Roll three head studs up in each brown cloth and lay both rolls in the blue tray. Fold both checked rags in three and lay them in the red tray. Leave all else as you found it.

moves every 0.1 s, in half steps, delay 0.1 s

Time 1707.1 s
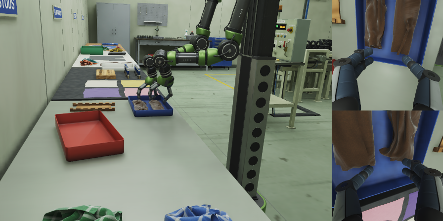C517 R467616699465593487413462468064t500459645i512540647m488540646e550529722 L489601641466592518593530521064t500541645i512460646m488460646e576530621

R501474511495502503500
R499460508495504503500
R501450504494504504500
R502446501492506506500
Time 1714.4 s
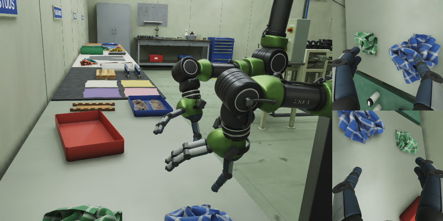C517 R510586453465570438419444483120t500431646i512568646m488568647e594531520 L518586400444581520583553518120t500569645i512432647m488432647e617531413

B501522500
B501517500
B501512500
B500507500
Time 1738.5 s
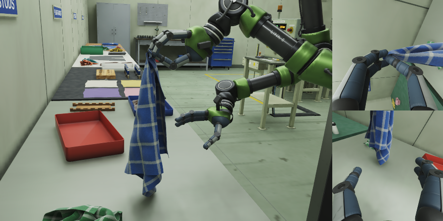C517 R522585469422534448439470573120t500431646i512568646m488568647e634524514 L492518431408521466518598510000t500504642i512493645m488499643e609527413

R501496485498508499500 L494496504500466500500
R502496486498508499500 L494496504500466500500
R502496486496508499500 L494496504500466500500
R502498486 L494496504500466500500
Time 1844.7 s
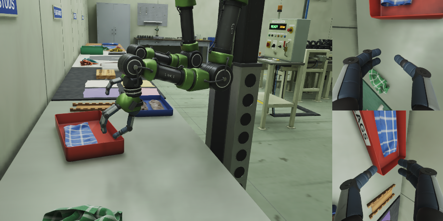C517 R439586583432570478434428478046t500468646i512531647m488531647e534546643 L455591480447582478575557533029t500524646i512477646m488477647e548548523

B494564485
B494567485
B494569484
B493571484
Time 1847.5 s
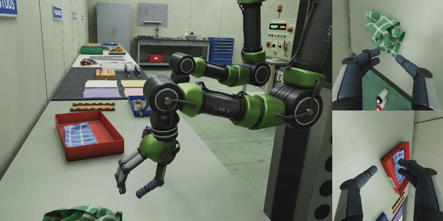C517 R485586504429570490431428490046t500468646i512531647m488531647e589546546 L482594397449585485575552540034t500527646i512475647m488475647e578547424

L495516490516466495500
L496516488518464496500
L496516488518464496500
L495516490518464496500
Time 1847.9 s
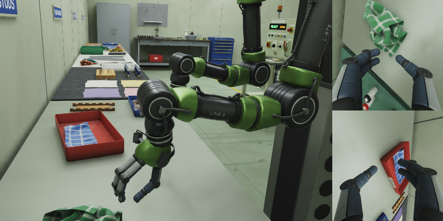C517 R485586504429570490431428490046t500468646i512531647m488531647e589546547 L481597395455588484567546558034t500527646i512475647m488475647e575546422

L497516491517466493500
L497516491516466490500
L497514491516466490500
L496514492515466488500
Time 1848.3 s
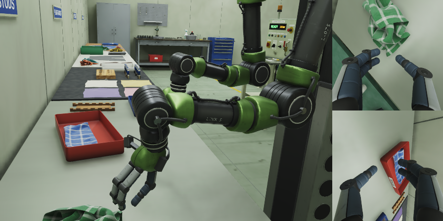C517 R485586504429570490431428490046t500468646i512531647m488531647e589546547 L480600394460590484558538572034t500527646i512475647m488475647e573545421

L496514492515466488500
L496512492515466486500
L497512491515466486500
L497512491515466486500
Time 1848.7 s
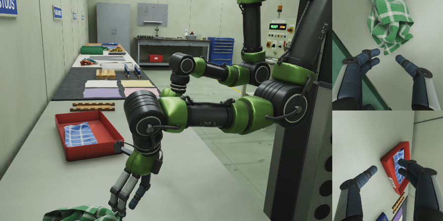C517 R485586504429570490431428490046t500468646i512531647m488531647e589546547 L479602393469594485546528584034t500527646i512475647m488475647e569544419

L497512491515466486500
L498514493515468486500
L498512493515468488500
L498512493515466488500
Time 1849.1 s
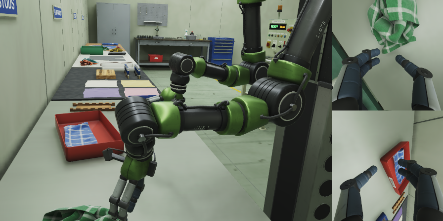C517 R485586504429570490431428490046t500468646i512531647m488531647e589546547 L479605391480597489529517594034t500527646i512475647m488475647e563542415

L496512492515466488500
L498512493513466485500
L498512493513466485500
L498510493513468485500
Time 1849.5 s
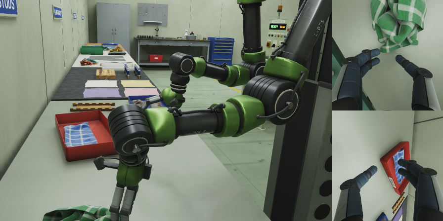C517 R485586504429570490431428490046t500468646i512531647m488531647e589546547 L478607390489599493513508599034t500527646i512475647m488475647e560540412

L500508494513472487500
L501506496511478491500
L503504499
L502500501503492499500
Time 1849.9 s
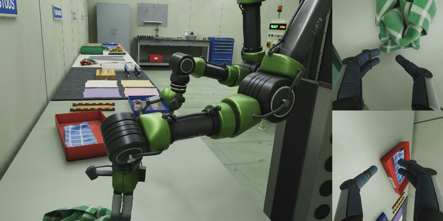C517 R485586504429570490431428490046t500468646i512531647m488531647e589546547 L478609389496600498499502600034t500527646i512475647m488475647e557539410

hold
L502498501500498500500
hold
hold
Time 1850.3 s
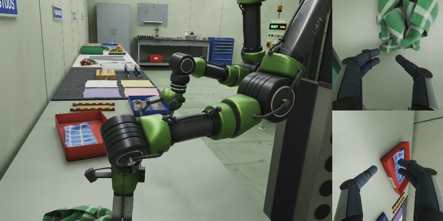C517 R485586504429570490431428490046t500468646i512531647m488531647e589546547 L478609389497600500496500600034t500527646i512475647m488475647e557538410

L501504498500498500500t500503500i500496500m500496500
L497508495501494498500
L496514492503490499500
L495520490503488497500
L497524491503486497500
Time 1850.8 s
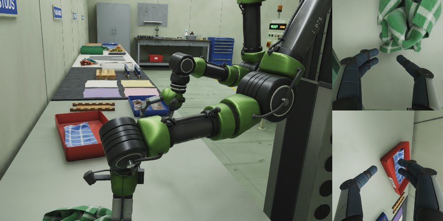C517 R485586504429570490431428490046t500468646i512531647m488531647e589546547 L478610388497600500493500600040t500529646i512472647m488472647e556538409

L495524490503484497500
L496522492503486497500
L497520495503488499500
L500520500503492499500
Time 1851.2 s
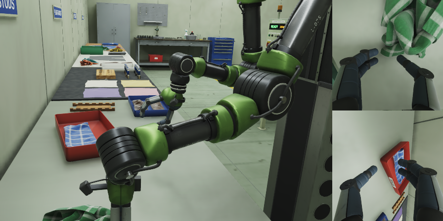C517 R485586504429570490431428490046t500468646i512531647m488531647e589546547 L477614387499600502486498599041t500529646i512471647m488471647e554536407

L500518500
L500516500
L500516500
L500514500
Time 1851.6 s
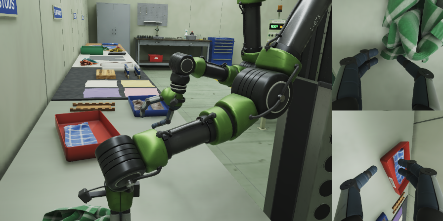C517 R485586504429570490431428490046t500468646i512531647m488531647e589546547 L476617386500600503482497598041t500529646i512471647m488471647e552535406

L501514503
L501510503
L501508503
hold
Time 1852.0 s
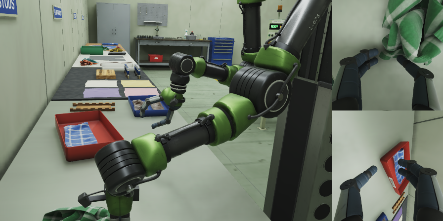C517 R485586504429570490431428490046t500468646i512531647m488531647e589546547 L476620387500600503482497598041t500529646i512471647m488471647e551534406

L502502501
hold
hold
hold
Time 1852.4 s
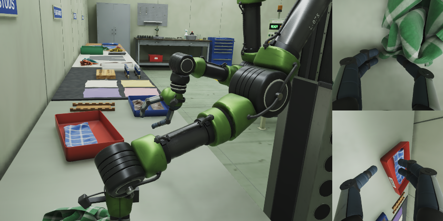C517 R485586504429570490431428490046t500468646i512531647m488531647e589546547 L476620387500600503482497598041t500529646i512471647m488471647e551534406

hold
hold
L502500501
L502502501
hold
hold
L501500503
L501502503
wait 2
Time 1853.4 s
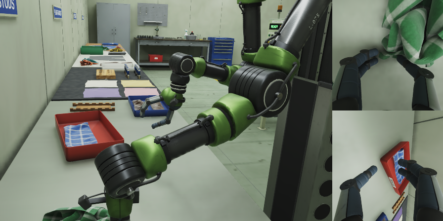C517 R485586504429570490431428490046t500468646i512531647m488531647e589546547 L476621387500600503482497598041t500529646i512471647m488471647e551534406

hold
L501502503498500499500t500494500i500505500m500505500
L501502504
L499502508496498501500t500494500i500505500m500505500
L501502511496498501500t500494500i500505500m500505500
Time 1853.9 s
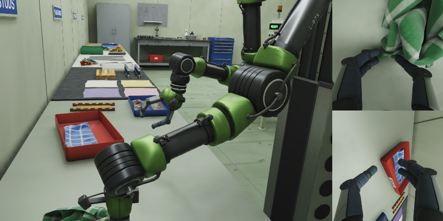C517 R485586504429570490431428490046t500468646i512531647m488531647e589546547 L476621387500600502482498598032t500524646i512476646m488475647e551534406

L501500511t500494500i500505500m500505500
L503502511498500499500t500494500i500505500m500505500
L503502509t500494500i500505500m500505500
L501502509t500494500i500505500m500505500
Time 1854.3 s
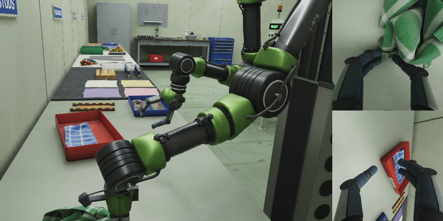C517 R485586504429570490431428490046t500468646i512531647m488531647e589546547 L476621388500600500481500598019t500517646i512481647m488480647e552535407

L501504509t500494500i500505500m500505500
L501504509t500494500i500505500m500505500
L501504509t500494500i500505500m500505500
L501504509t500494500i500505500m500505500
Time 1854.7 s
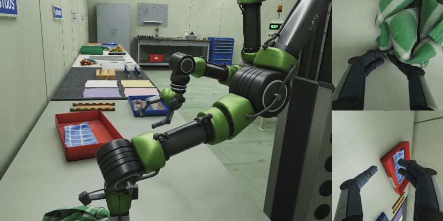C517 R485586504429570490431428490046t500468646i512531647m488531647e589546547 L475621390500600500482500598009t500511646i512486647m488486647e552535408

L501502509t500494500i500505500m500505500
L501504509t500494500i500506500m500505500
Lt500494500i500506500m500505500
L504504506i500507499m500505500
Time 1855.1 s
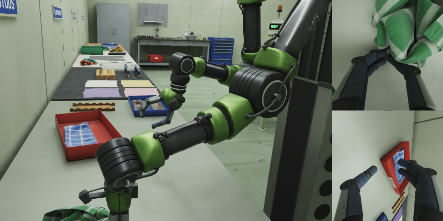C517 R485586504429570490431428490046t500468646i512531647m488531647e589546547 L475621391500600500482500598000t500505646i512489648m488491647e552535408

Lt500498499i500508499m500506500
L505504504i500504498m500507499
Lt500496499i500505498m500502499
Lt500488495i500510496m500507496
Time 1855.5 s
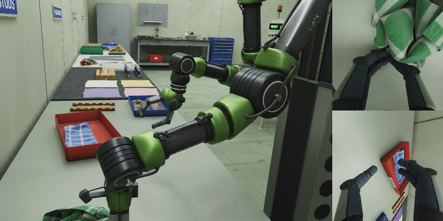C517 R485586504429570490431428490046t500468646i512531647m488531647e589546547 L475621391500600500482500598000t500505646i512490648m488495647e552536409

Lt500481490i500517493m500513493
L504502501t500477486i500521490m500517491
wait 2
L502498501
L504496501
L506492502
L508486503
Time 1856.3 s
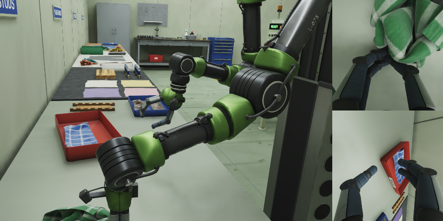C517 R485586504429570490431428490046t500468646i512531647m488531647e589546547 L475621391500600500482500598000t500502645i512490647m488498646e552536409

L508482503500502500500
L510482501499504502500
L515480499499508504500
L521480494496512505500
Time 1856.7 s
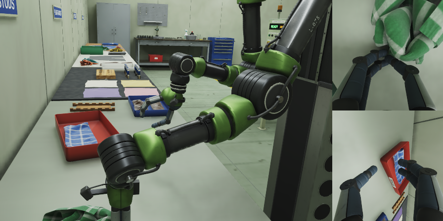C517 R485586504429570490431428490046t500468646i512531647m488531647e589546547 L476619391500600500482500598000t500502645i512490647m488498646e554537410

L527478490496516507500
L531478489496518507500
L531476489495520509500
L532476492492522510500
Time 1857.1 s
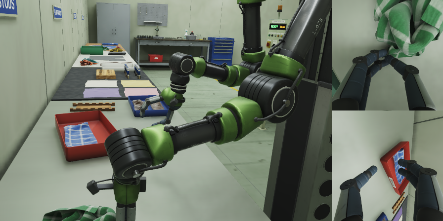C517 R485586504429570490431428490046t500468646i512531647m488531647e589546547 L479616390496600498490501599000t500502645i512490647m488498646e559539411

L530476493491526514500
L531476495491528516500
L529474495488530517500
L528474497488530517500
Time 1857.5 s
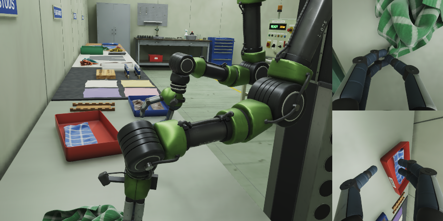C517 R485586504429570490431428490046t500468646i512531647m488531647e589546547 L484612389489599495502505600000t500502645i512490647m488498646e565542413

L528474499488532517500
L526474498490530518500
L523478499491528516500
L519482500492522512500
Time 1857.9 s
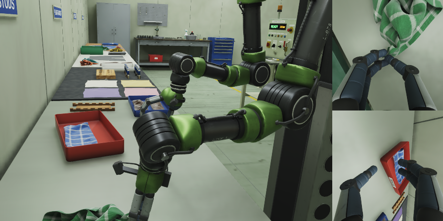C517 R485586504429570490431428490046t500468646i512531647m488531647e589546547 L488608388477597491520513597000t500502645i512491647m488498646e574545417

L512488502
hold
hold
hold
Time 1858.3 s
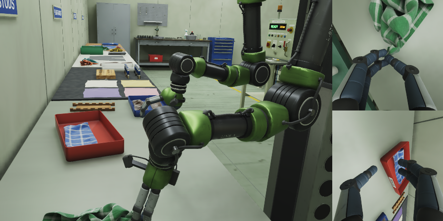C517 R485586504429570490431428490046t500468646i512531647m488531647e589546547 L490606388473596490526517595000t500502645i512491647m488498646e576546418

hold
hold
R506500496496500499500 L504494501497504503500
R510502489492500497500 L504490501492506506500
R516506482486500498500 L505482504485512508500
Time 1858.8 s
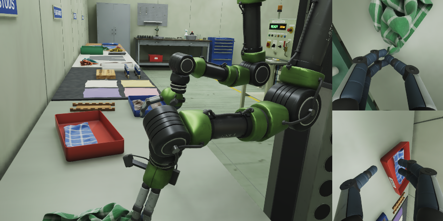C517 R485586503429570489431428490046t500468646i512531647m488531647e589546547 L490606388472596490527518595000t500502645i512491647m488498646e576546418

R521508475480498496500 L504476506480516510500
R524510472478498495500 L503470509475518513500
R525510468477498494500 L503466511475520513500
R525512468475498494500 L504464514473520512500
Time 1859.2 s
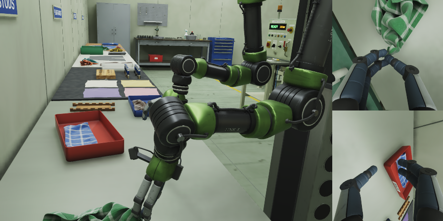C517 R488588499431570482429429497046t500468646i512531647m488531647e591545547 L490602389466592483533529590000t500502645i512491647m488498646e579547421

R525512468475498494500 L503462516475520513500
R525512470475498494500 L503462518475520513500
R525512470475500494500 L503460518474520515500
R525512470475500494500 L503458518472520514500
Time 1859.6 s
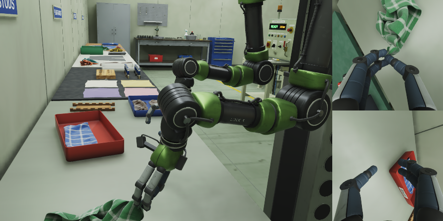C517 R492590494434569471427432506046t500468646i512531647m488531647e594544549 L490596391456586473541545579000t500502645i512491647m488498646e586548425

R524512472475498494500 L502456520472520514500
R524512472477498494500 L502454520472520514500
R523512474477498494500 L503454522474520515500
R523512474477498494500 L503452522476520515500
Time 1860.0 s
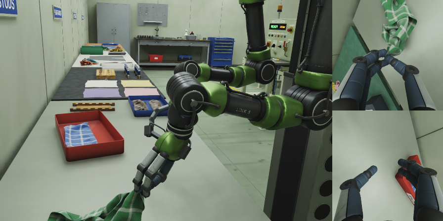C517 R495592489436567463425436514046t500468646i512531647m488531647e596544549 L490590393448579467544558568000t500502645i512491647m488498646e591548428

R523512474475498494500 L502450526475518517500
R523512474475500494500 L501446530475518519500
R523512476476504496500 L499442534475518519500
R523512476475506498500 L501440536477518520500
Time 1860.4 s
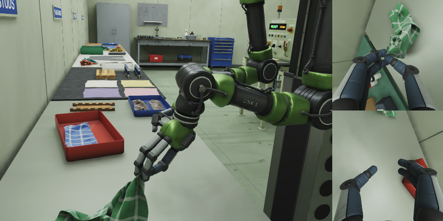C517 R499594485438564455422441521046t500468646i512531647m488531647e598543549 L489582397438569463545570555000t500502645i512491647m488498646e597548430

R524514478477508499500 L500438538477518520500
R522514478477510499500 L499438540477518520500
R522514478477510499500 L499436542477518520500
R522514478477512499500 L497438541477518520500
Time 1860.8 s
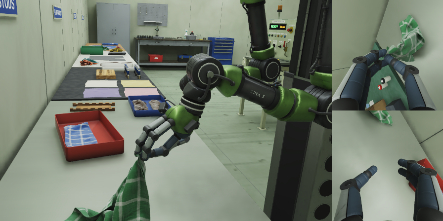C517 R502596481436559450423444532046t500468646i512531647m488531647e601542551 L489572403428557461542581542000t500502645i512491647m488498646e603548431

R522514478477510499500 L497438541477518520500
R522512478477510499500 L497440541479516520500
R521514480477510499500 L497440541483514520500
R521514480477510501500 L497440541485512520500
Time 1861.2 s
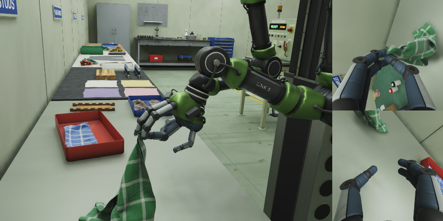C517 R505598478434553447425450543046t500468646i512531647m488531647e603541554 L488562409419545462536589528000t500502645i512491647m488498646e608547430

R521514480477512499500 L497440541487512521500
R521514480477512499500 L496442543487512521500
R521514482477512499500 L496442543487512519500
R521514482477510499500 L498442544487512519500
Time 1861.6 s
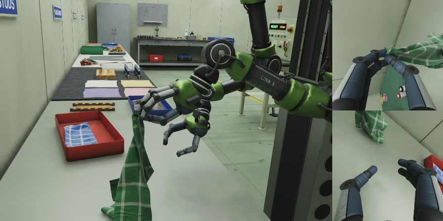C517 R508600474431547445428456553046t500468646i512531647m488531647e604540557 L487553416413533465528594519000t500501645i512491647m488498646e612547428

R520516483477510499500 L496442543487512519500
R518516483477510499500 L496442545487512519500
R518516485477510499500 L496444545487512519500
R517514487481510500500 L496452539490512518500
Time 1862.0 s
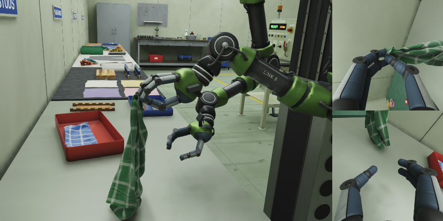C517 R511602471428540443431465563046t500468646i512531647m488531647e602539561 L486543424407521469518598510000t500501645i512491647m488498646e613547426

R513510492485508501500 L498462531491510514500
R508506494 L498476518
R505504497 L501486511
R503500499498500499500
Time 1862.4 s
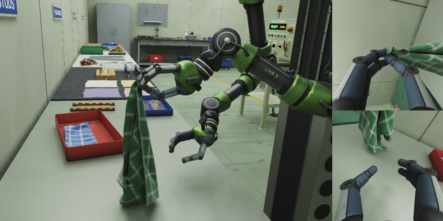C517 R513604470426536444434468568046t500468646i512531647m488531647e601539563 L486538427405514472513599506000t500501645i512491647m488498646e614546425

hold
hold
hold
hold
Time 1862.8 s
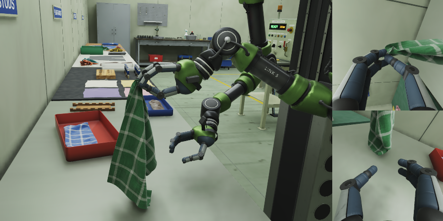C517 R513604470426536443433469568046t500468646i512531647m488531647e601539563 L485537428405514472513599505000t500501645i512491647m488498646e613546425

hold
R501496498 L500496500
R501486498e499486502 L500484500e500486500
R500468500e499468502 L500466500e500468500
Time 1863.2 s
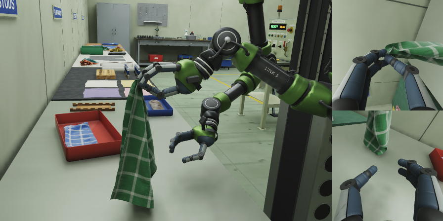C517 R513603470426536443433469568046t500468646i512531647m488531647e601539563 L485537428405514472513599505000t500501645i512491647m488498646e613546425

R502448501e501450503 L502446501e498452499
R502432501e503442503 L502434501e496444501
R502432501e503440503 L502432501e496442501
R502434501e501440503 L502434501e497442501
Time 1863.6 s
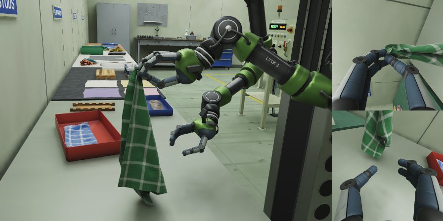C517 R513595470426536443433469568046t500468646i512531647m488531647e601533564 L485529428405514472513599505000t500501645i512491647m488498646e613541425

R502440501e500442500 L500440500e500442500
R500446500e498442499 L500446500e503442499
R500458500e495448496 L500458500e507444498
R500476500
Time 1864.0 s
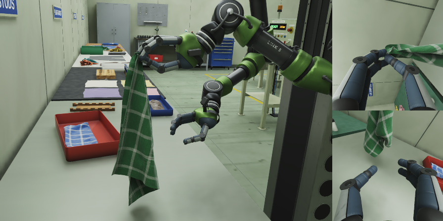C517 R513586470426536443433469568046t500468646i512531647m488531647e601524564 L485520428405514472513599505000t500501645i512491647m488498646e613532425

hold
hold
hold
hold
